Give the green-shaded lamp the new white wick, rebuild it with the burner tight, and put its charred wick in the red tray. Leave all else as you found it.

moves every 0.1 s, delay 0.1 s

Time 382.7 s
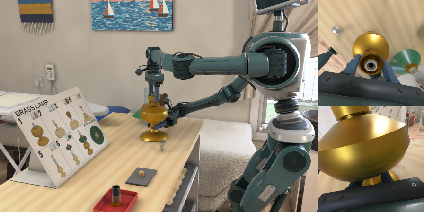C516 R488628612431518430429500571038e597600667 L492596613500600500479500598057e521544544

L500501500499554501500
L500501500499555501500
L500501500499555500500
L500501500499555500500
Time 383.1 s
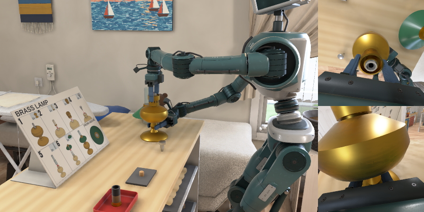C516 R488628612431518430429500571038e597600667 L492596613501600500553499585057e521543544

L500501500499554501500
L500501500499554501500
L500501500499555501500
L500501500499555501500
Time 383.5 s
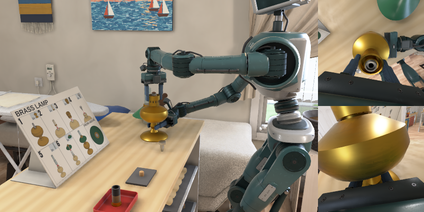C516 R488628612431518430429500571038e597600667 L492596613501600500597499523057e521543544

L500501500499554501500
L500501500500555501500
L500501500500554501500
L501501500500555501500
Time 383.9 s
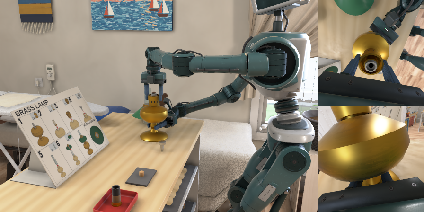C516 R488628612431518430429500571038e597600667 L492596613501600500585499448057e521542544

L501501500500555501500
L501501500500555501500
L501501500500555501500
L501501500500554501500
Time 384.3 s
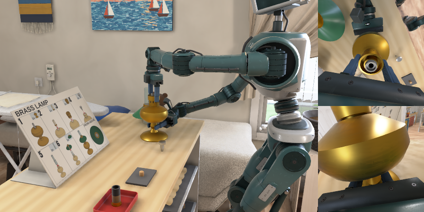C516 R488628612431518430429500571038e597600667 L492596613501600499534499406057e521541544

L501501500500555500500
L501501500500555500500
L501501500500554500500
L501501500500551500500
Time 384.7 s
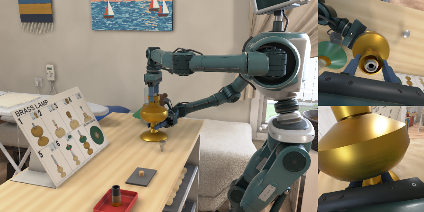C516 R488628612431518430429500571038e597600667 L492596613500600500450500414057e521541544

L501501500500533500500
L501501499500513500500
hold
hold
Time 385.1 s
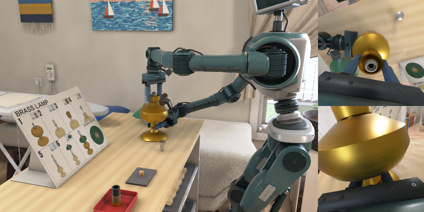C516 R488628612431518430429500571038e597600667 L492596613500600500426500432057e521541543

L500500500500500500500
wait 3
L500500500500500500510
hold
hold
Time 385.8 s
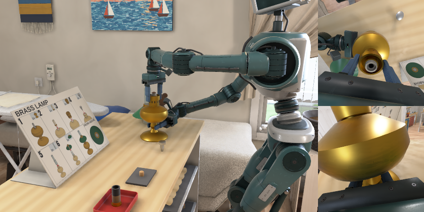C516 R488628612431518430429500571038e597600667 L492596613500600500426500433067e521541544

hold
L500500500500498500500
L500500500500481500500
L501501499500459500500
L501501499500446500500
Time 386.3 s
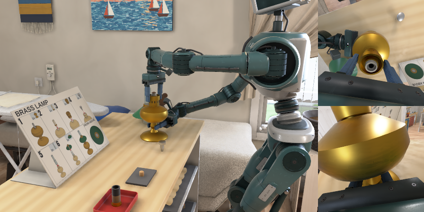C516 R488628612431518430429500571038e597600667 L492596613500600500439500420067e521541544

L500500500501443500500
L500500501501443500500
L500500500501442500500
L500500500500442500500
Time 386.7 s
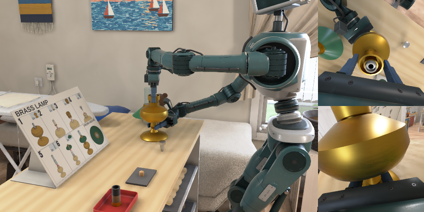C516 R488628612431518430429500571038e597600667 L492597613500600500506500400067e521541543

L500500500500442500500
L500500500501442500500
L500500500501443500500
L500500500501443500500
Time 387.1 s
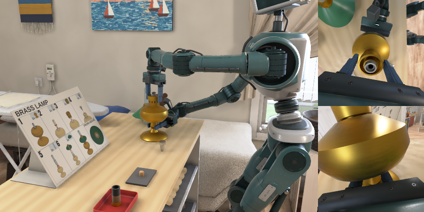C516 R488628612431518430429500571038e597600667 L492597613500600500578500437067e521542544

L500500500501442500500
L500500500501442500500
L500500500500442500500
L500500500500442499500
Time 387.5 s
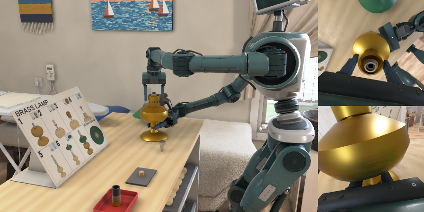C516 R488628612431518430429500571038e597600667 L492597613500600500599500514067e521542543

L500500500500442500500
L500500500501443500500
L500500500501442500500
L500500500500442500500
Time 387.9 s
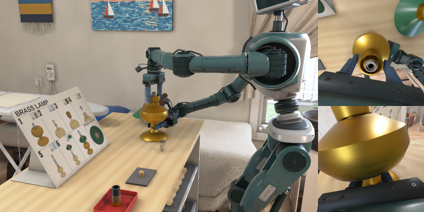C516 R488628612431518430429500571038e597600667 L492597613500600500548500588067e521543543

L500500500500442499500
L500500500501442500500
L500500499501442500500
L500500500500442500500
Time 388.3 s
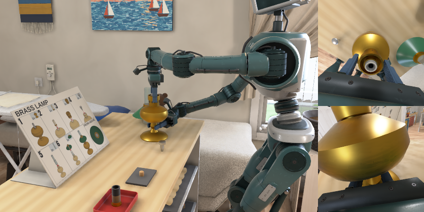C516 R488628612431518430429500571038e597600667 L492597613500600501468499595067e521543543

L500500500500442499500
L500500500500442500500
L500500500500444500500
L500500501500461500500e501504502
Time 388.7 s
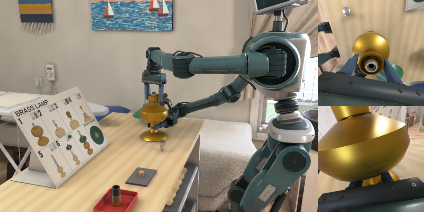C516 R488628612431518430429500571038e597600667 L492597612500600500408500540067e521544544

L500500500501483500500
hold
L500500499500500500460
L500500501500500500460
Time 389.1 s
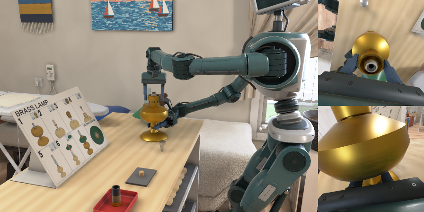C516 R488628612431518430429500571038e597600667 L492597612500600501401500516067e521545543

L500500501500500500460
L501500500500501500460
L501500500500502500490
L501500500500519500490
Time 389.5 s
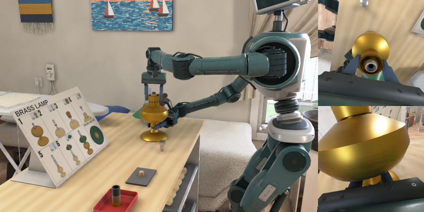C516 R488628612431518430429500571038e597600667 L492597613500600500401500516057e521545543

L501500500499541500490
L501500500499554500500
L501500500499558500500
L501500500499559500500
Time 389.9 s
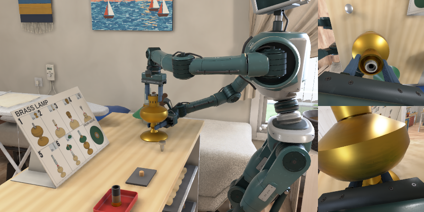C516 R488628612431518430429500571038e597600667 L492597613500600501426499567057e521544543

L501500500499559500500
L501500500499558500500
L501500500499558501500
L501500500499559501500
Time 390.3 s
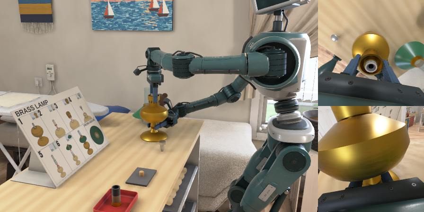C516 R488628612431518430429500571038e597600667 L492597613501600501489499599057e521543543

L501500500499559501500
L501500500499559501500
L501500500499559501500
L500500499499559501500
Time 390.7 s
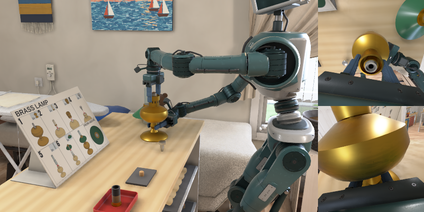C516 R488628612431518430429500571038e597600667 L492597613501600501565499576057e521543543

L500500499499559502500
L500500499499558502500
L500500500499558502500
L500500500500559502500
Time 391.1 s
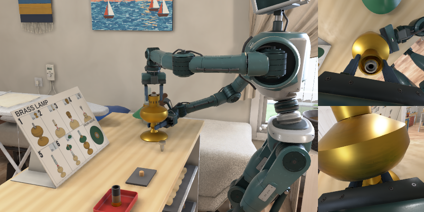C516 R488628612431518430429500571038e597600667 L492597613502600500600498492057e521542544

L500500500500559502500
L500500500500558502500
L500500500500558502500
L500500500501559502500
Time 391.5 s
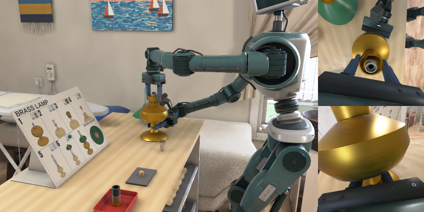C516 R488628612431518430429500571038e597600667 L492597613502600499569498428057e521541544

L500500500501559502500
L500500500501559501500
L500500500501559501500
L500500500501559500500
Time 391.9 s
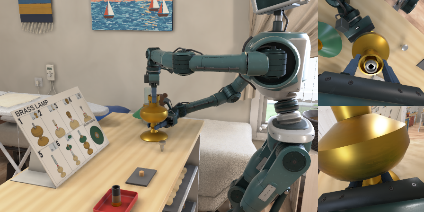C516 R488628612431518430429500571038e597600667 L492597613500600499493499400057e521541544

L500500500501557500500
L500500500501539500500
L500500500501517500500
hold
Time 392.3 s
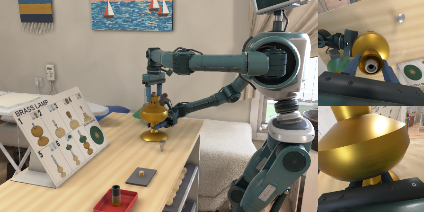C516 R488628612431518430429500571038e597600667 L492597613500600499428499431057e521541544

hold
L500500500501500500510
hold
hold
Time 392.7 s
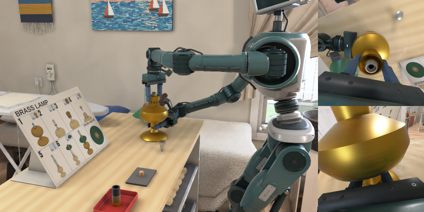C516 R488628612431518430429500571038e597600667 L492597613499600500425499434066e521541543

hold
L500500500500498500500
L500500500500481499500
L500500500500460499500
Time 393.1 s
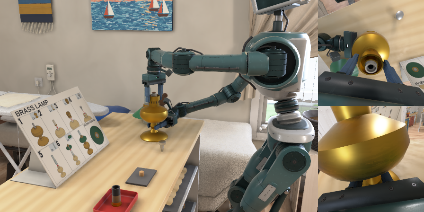C516 R488628612431518430429500571038e597600667 L492597612500600500428500431067e521541543

L501500501500447500500
L500500500500444500500
L500500500501443500500
L500500500501443500500
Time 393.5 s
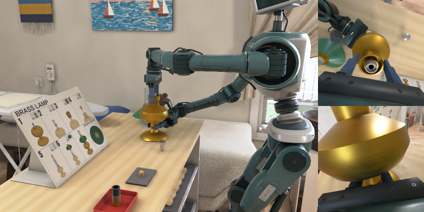C516 R488628612431518430429500571038e597600667 L492597613500600500483500401067e521541544

L500500500500443500500
L500500500500443500500
L500500500500443500500
L500500500501443500500
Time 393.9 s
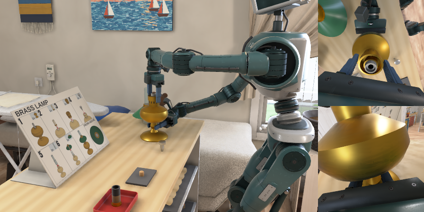C516 R488628612431518430429500571038e597600667 L492597613500600500561500421067e521541544

L500500500501442500500
L500500500501442500500
L500500500500443500500
L500500500500444500500e500504502
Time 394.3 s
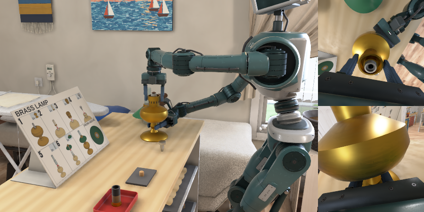C516 R488628612431518430429500571038e597600667 L492597613500600500600500501067e521541544

L500500500500443500500
L500500500501442500500
L500500500501442500500
L500501500501442500500
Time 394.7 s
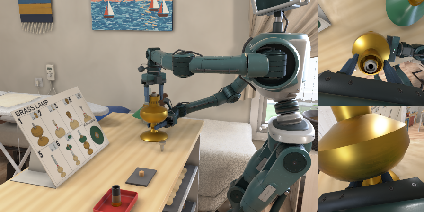C516 R488628612431518430429500571038e597601668 L492597613500600500568500574067e521543543

L500500500500444500500
L500500500500443500500
L500500500500443500500
L500500500501444499500
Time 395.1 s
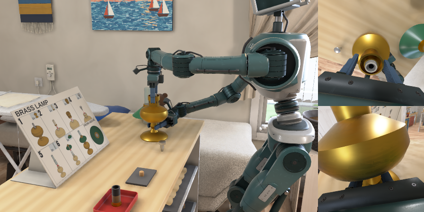C516 R488628612431518430429500571038e597601668 L492597613500600500503500600067e521543544

L500500500501461499500
L500500500500483500500
hold
L500500500500500500483
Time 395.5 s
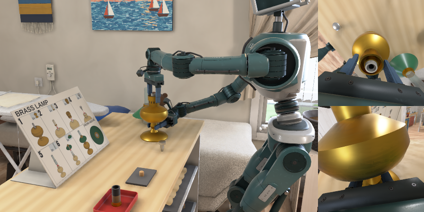C516 R488628612431518430429500571038e597601668 L492597613500600500450500587067e521543544

hold
hold
hold
L500500500500501500500
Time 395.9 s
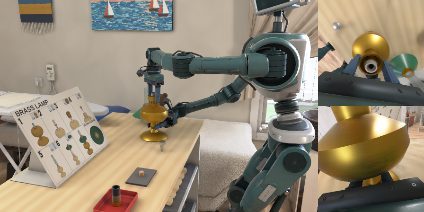C516 R488628612431518430429500571038e597601668 L492597613500600500450500586057e521543543

L500500500500516500500
L500500500499534500500
L500500500499545500500
L500500500499548500500
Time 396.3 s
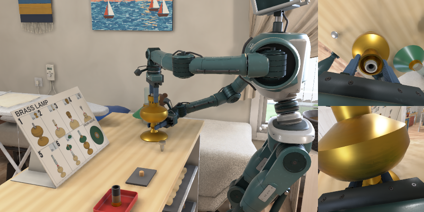C516 R488628612431518430429500571038e597601668 L492597613500600501487500599057e521543544

L500500500499548501500
L500500500499548501500
L500500500499549501500
L500500500499547501500
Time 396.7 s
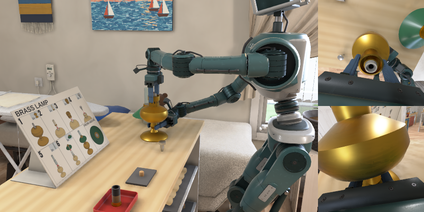C516 R488628612431518430429500571038e597601668 L492597613501600501553499585057e521543543

L500500500499538501500
L500500500499527501500
L500500500499519501500
L500500500499517501500
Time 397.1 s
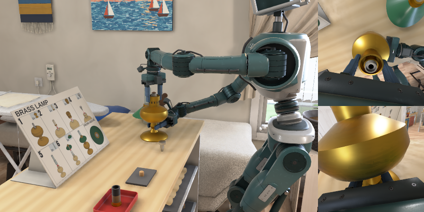C516 R488628612431518430429500571038e597601668 L492597613501600501582499557057e521542544

L500500500499517501500
L500500500499518501500
L500500500499518501500
L500500500499518501500
